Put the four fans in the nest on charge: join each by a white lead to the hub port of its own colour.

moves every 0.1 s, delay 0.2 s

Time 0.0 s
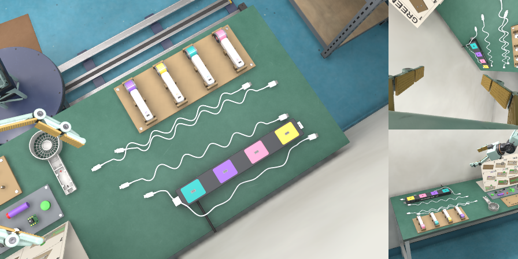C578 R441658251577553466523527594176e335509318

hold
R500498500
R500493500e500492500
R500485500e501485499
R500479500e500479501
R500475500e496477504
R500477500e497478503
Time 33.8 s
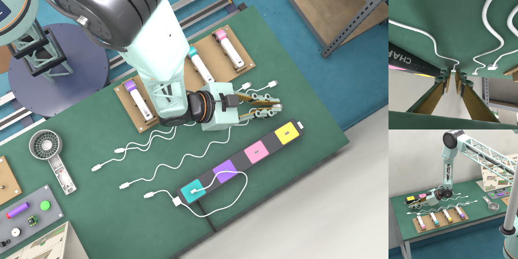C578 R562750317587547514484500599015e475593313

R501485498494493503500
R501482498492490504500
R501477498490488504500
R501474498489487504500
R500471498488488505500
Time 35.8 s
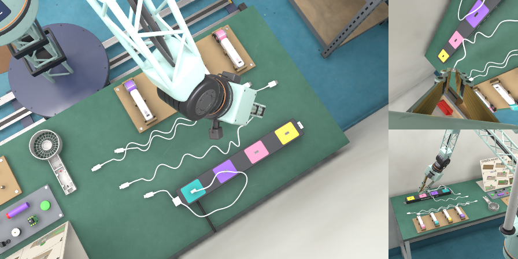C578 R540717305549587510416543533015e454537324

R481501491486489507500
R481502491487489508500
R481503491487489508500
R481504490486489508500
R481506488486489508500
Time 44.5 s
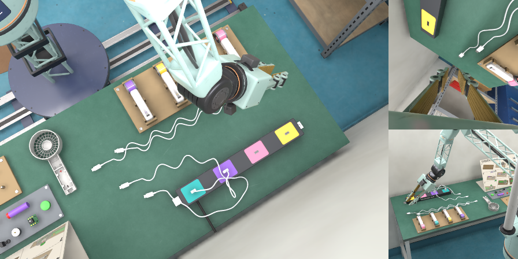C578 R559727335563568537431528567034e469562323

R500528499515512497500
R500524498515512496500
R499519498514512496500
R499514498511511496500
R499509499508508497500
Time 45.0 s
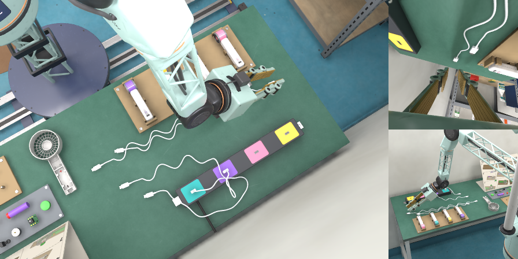C578 R560741335575553540448508585034e473583315

R499508499505505499500
R500506499
R500504501
hold
hold
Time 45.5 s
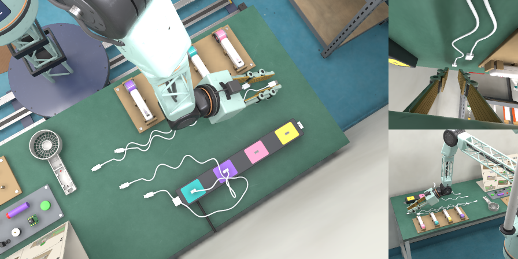C578 R560746334580547537458500591034e475590314

hold
hold
hold
R500505500500500500491
R499510500
R499511500
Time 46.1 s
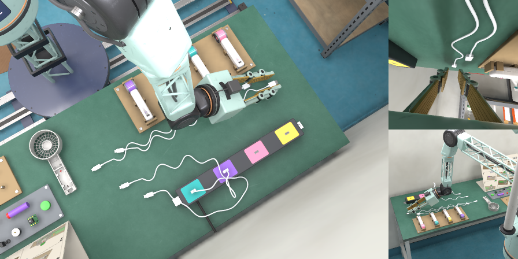C578 R559747334580547537458500591033e475591314

R500508499
hold
R500502500
R500502500500501500475
hold
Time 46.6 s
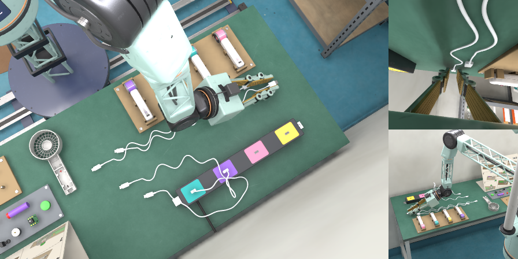C578 R559750334580547537458500591025e475594313

hold
hold
hold
hold
R500499500
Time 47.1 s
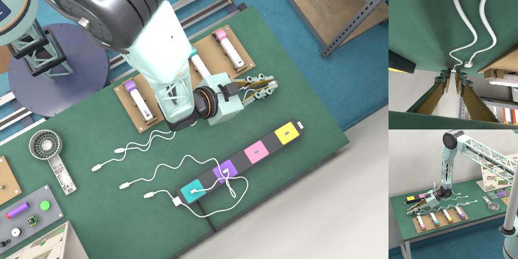C578 R559750334581546537458500591015e475595313

R500496500499500501500
R501491500497498501500
R501487500494496501500
R501482500491494501500
R501477500488492502500
R502473499485490503500
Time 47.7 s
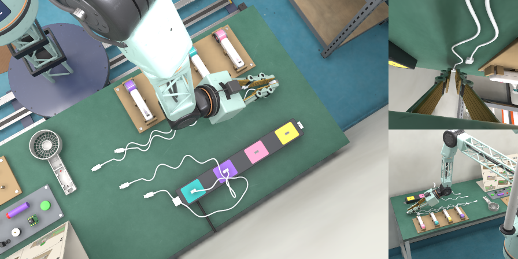C578 R559746334579549537455506589015e474586315

R502471499484490503500
R501470498485490502500
R500470496485490502500
R498472492485491502500
R496475487484492502500
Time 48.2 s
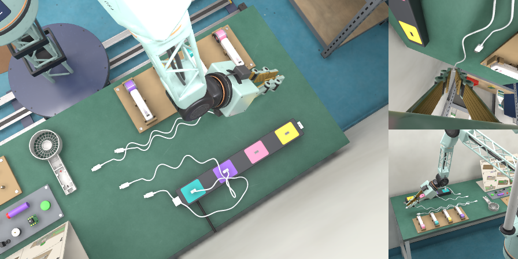C578 R560731333571561535440528575015e470564322

R494480482484492503500
R493485479485492504500
R492490477485493504500
R490494477484493504500
R489496478484493504500
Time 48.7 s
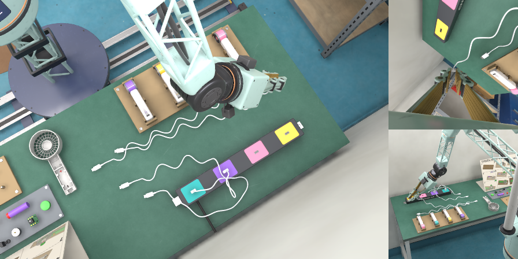C578 R557719325563573526428544553015e463548326

R487497478485493505500
R486498479485493506500
R484498481485492507500
R484499483485492507500
R483499482485492507500
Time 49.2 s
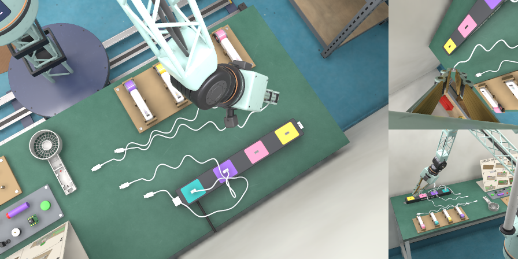C578 R550717312554583513418549528015e459540328

R484499482485492507500
R487500480485492507500
R491501479485492507500
R495501477485492507500
R500502476485492507500
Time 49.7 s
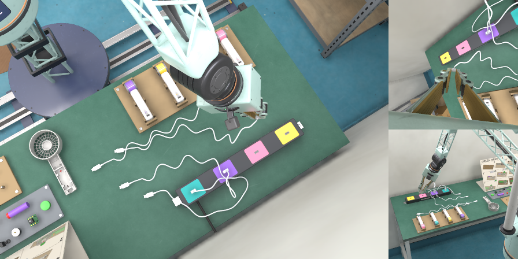C578 R542716302544590497410544500015e457536331

R504503476484492506500
R508506477484491506500
R510510479485491507500
R510516483486491508500
R508522489486491508500
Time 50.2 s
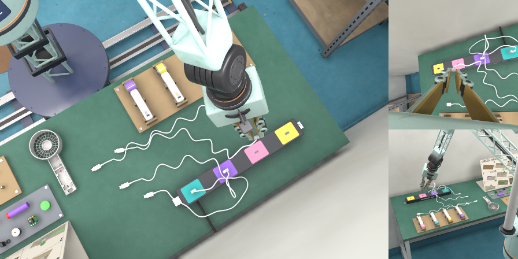C578 R542719289535591479408530474015e462540334

R507523496487490509500
R508521499487490508500
R502520503489492508500
R503515503492493505500
R501512502495496503500
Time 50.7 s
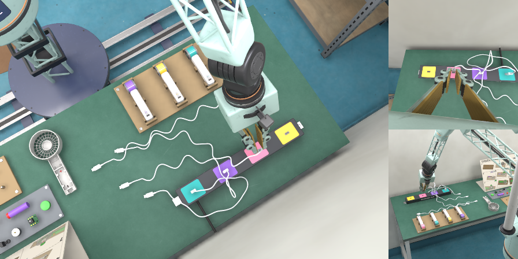C578 R545730285526590464412507452015e472551339

R500511501
R500508501
R500505500
R500503500
hold
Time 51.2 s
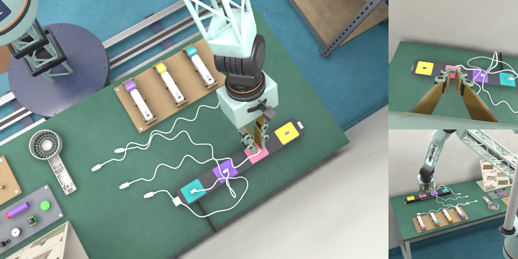C578 R545735285525588460415500448015e475556340

hold
R500500500500500501500
hold
hold
hold
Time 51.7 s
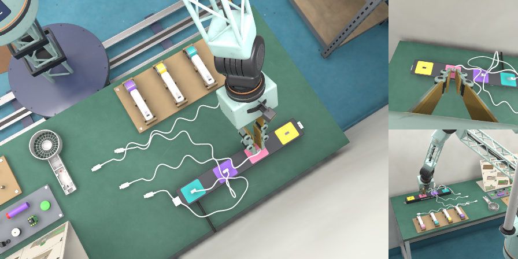C578 R545736285524588460415500448015e475556340

R500502501501500501500
R500503502501500502500
R500503501501500501500
R500502500
R500502499
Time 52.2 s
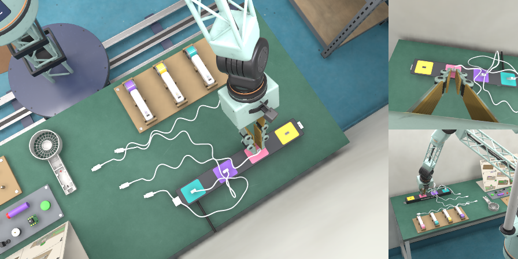C578 R545737286523589461415499448015e475557340

R501502499
R501502499
R500502499
R500504500
R500507500
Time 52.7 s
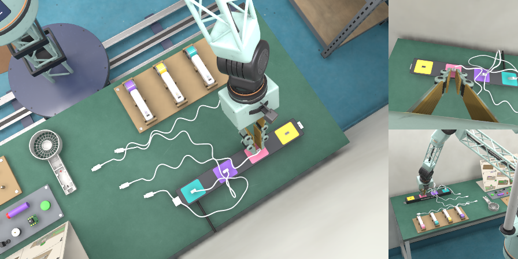C578 R546738286523589461415499448015e476558340

R500511500
R500513500
R500511500
R500509500
R500504500
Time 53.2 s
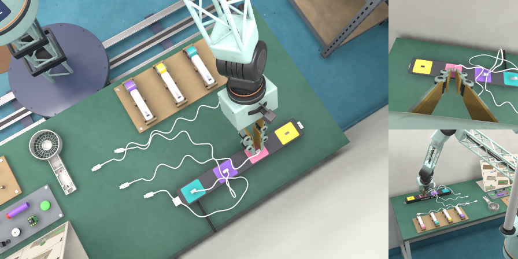C578 R546740285524588460415499448015e477560340

R500500500
R500498500
R500497500
hold
hold
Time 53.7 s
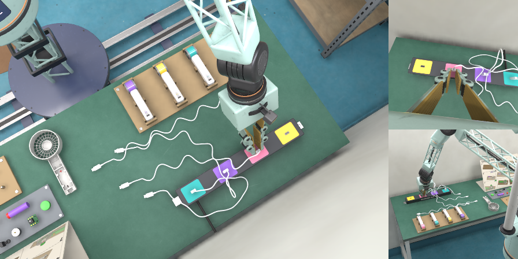C578 R546740285523589461415499448015e476559339

hold
hold
hold
R500498501
R500499501500500500519
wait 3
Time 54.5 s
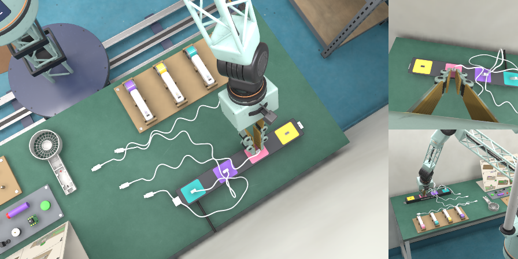C578 R546740285523589461415499448018e476559339

hold
R498496502
R497490504
R496485506
R495484508502502499500
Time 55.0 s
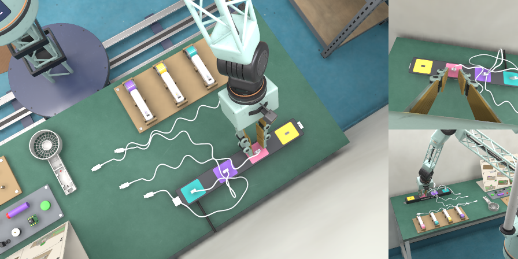C578 R545738286523589461415499448034e475557340

R495482510506504496500
R495479511510507494500
R494481514512508493500
R495483517514508492500
R494488520515509493500
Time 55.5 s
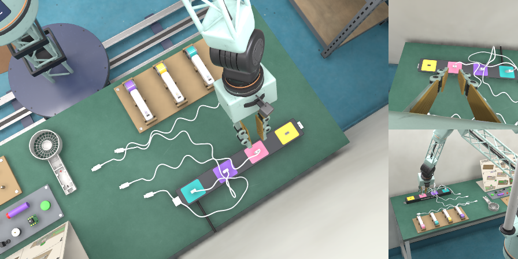C578 R543728291527591468411510455034e469545340

R495492522515509493500
R496497525515508493500
R496498525516508494500
R495500526516509494500
R496502525516509495500
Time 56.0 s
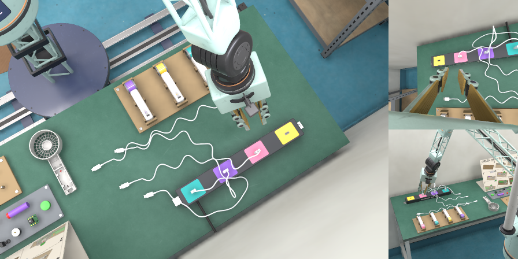C578 R542721303535593486408531476034e462538338

R497501525517508495500
R497500525517508495500
R497499524517509495500
R498500524517509495500
R498500523517508496500
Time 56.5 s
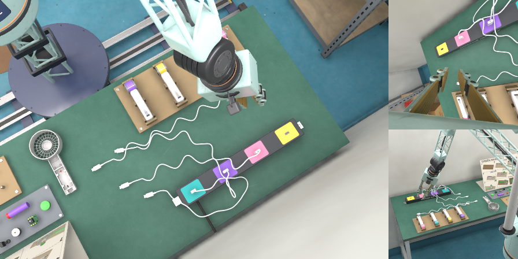C578 R540721316543590505410543503034e460537334

R499500523517508496500
R498503523517509497500
R498506522517509497500
R499511518517508497500
R499516513517509498500
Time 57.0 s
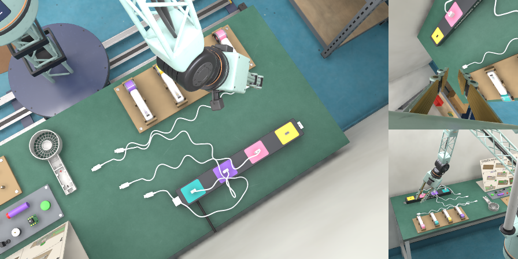C578 R539721329551583522416544532034e460541330

R499521508517510498500
R500522504517510498500
R500524501517510498500
R500525498516510498500
R500523497516510498500
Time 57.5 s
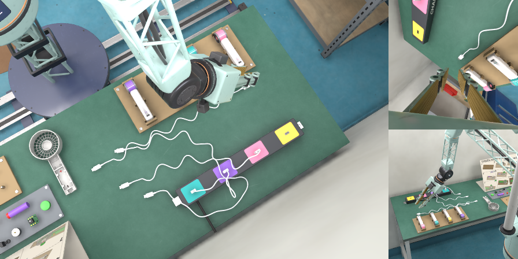C578 R539731334559573535426532559034e464557319

R499520497516511497500
R499516497515511497500
R499513497515511497500
R499511498514510498500
R499509497513508498500
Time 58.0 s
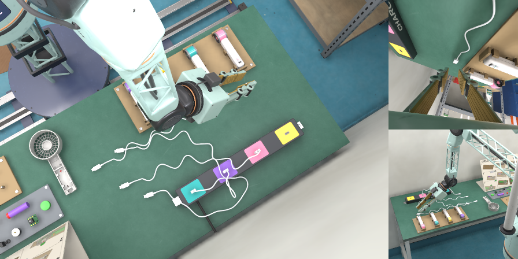C578 R539741333569560542440513579034e466576307

R500506499509506498500
R500506499505503498500
R500504500
R499504499
R499502500500501500500
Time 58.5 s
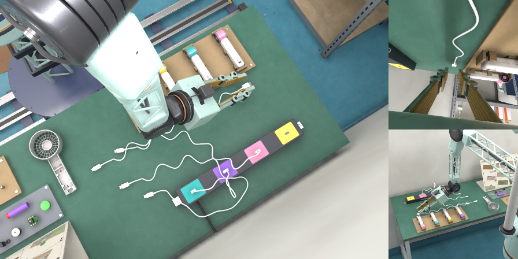C578 R539745332575550543450500587034e466586303

hold
hold
hold
hold
R500506501500500500491
R500511501
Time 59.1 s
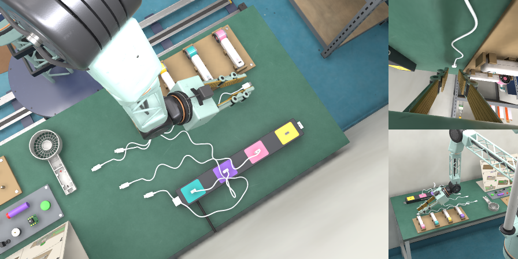C578 R538746332576550542451500587034e466586303

R500511500
R500507500
R500504500
R500502500
R500502500500500500475
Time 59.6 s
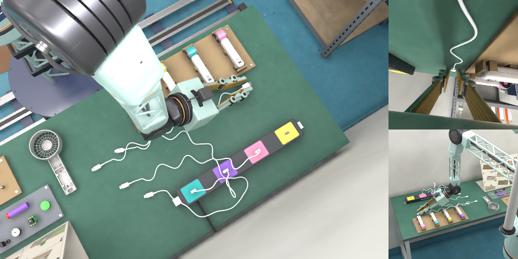C578 R538750332576550543451500587025e467590302

hold
hold
hold
R501501499
R501498499
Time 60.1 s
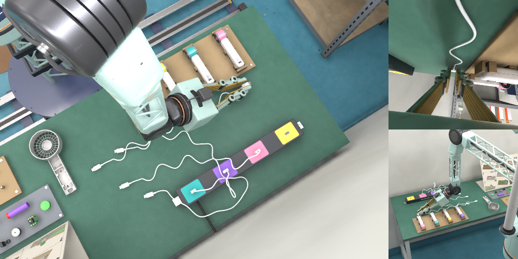C578 R538750333576549543450500587015e467591302

R501494499498500500500
R500489500495497501500
R501486501491495502500
R502481501487493502500
R502478501484491502500
